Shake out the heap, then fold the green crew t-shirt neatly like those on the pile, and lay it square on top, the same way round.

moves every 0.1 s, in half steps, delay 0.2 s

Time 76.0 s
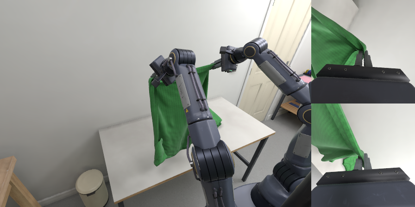C533 R571575454458557570502423564005e642585366 L494575418458557570437426523005e535588316

hold
hold
hold
hold
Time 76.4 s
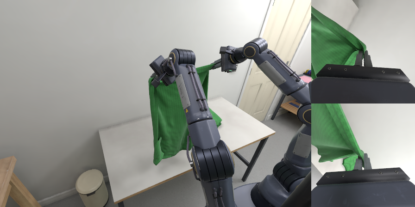C533 R571575454458557570502423564005e642585366 L494575418458557570437426523005e535588316

hold
hold
hold
hold
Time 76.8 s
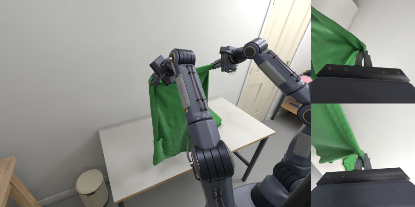C533 R571575454458557570502423564005e642585366 L494575418458557570437426523005e535588316

hold
hold
hold
hold
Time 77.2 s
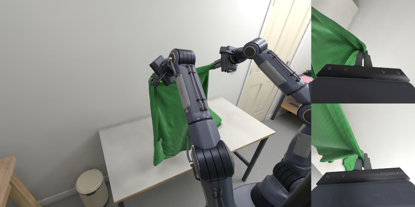C533 R571575454458557570502423564005e642585366 L494575418458557570437426523005e535588316

hold
hold
hold
hold
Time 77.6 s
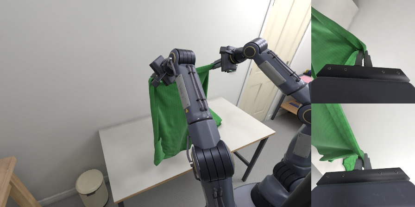C533 R571575454458557570502423564005e642585366 L494575418458557570437426523005e535588316

hold
hold
hold
hold
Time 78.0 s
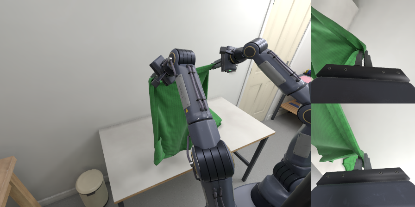C533 R571575454458557570502423564005e642585366 L494575418458557570437426523005e535588316

hold
hold
hold
hold
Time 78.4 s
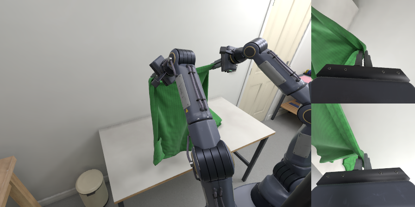C533 R571575454458557570502423564005e642585366 L494575418458557570437426523005e535588316

hold
hold
hold
hold
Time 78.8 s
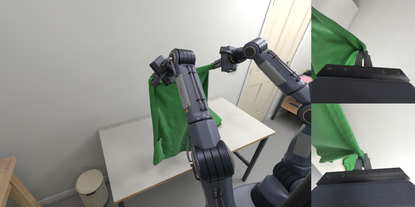C533 R571575454458557570502423564005e642585366 L494575418458557570437426523005e535588316

hold
hold
hold
hold
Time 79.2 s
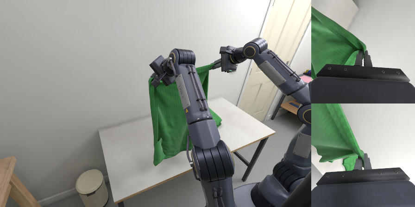C533 R571575454458557570502423564005e642585366 L494575418458557570437426523005e535588316

hold
hold
hold
hold
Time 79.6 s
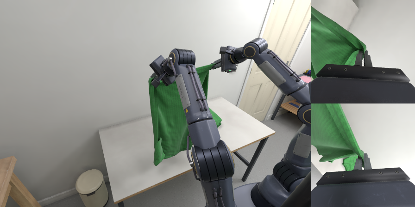C533 R571575454458557570502423564005e642585366 L494575418458557570437426523005e535588316

hold
hold
hold
hold
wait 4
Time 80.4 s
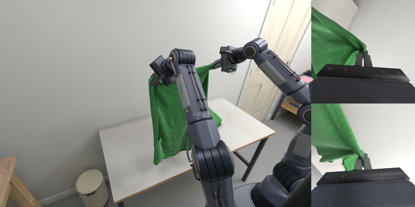C533 R571575454458557570502423564005e642585366 L494575418458557570437426523005e535588316

hold
hold
hold
hold
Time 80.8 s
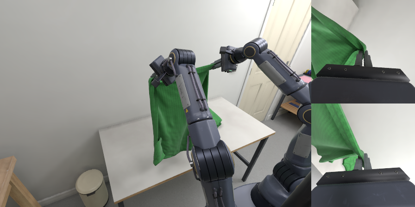C533 R571575454458557570502423564005e642585366 L494575418458557570437426523005e535588316

hold
R511498502e497502498 L494498494
R519500500e508500495 L490500486
R526512476e539494479 L501512465
R533524447 L522526443
R540530421 L537532422
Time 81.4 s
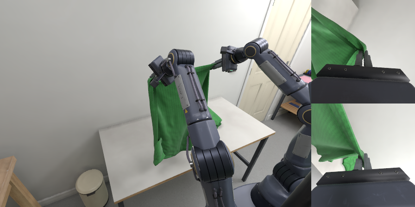C533 R572576454458557570502423564005e642585365 L493576418458558570437426524005e535588315

R541530419 L538530420
R526522450 L525520449
R508508486
R494494517 L492492516
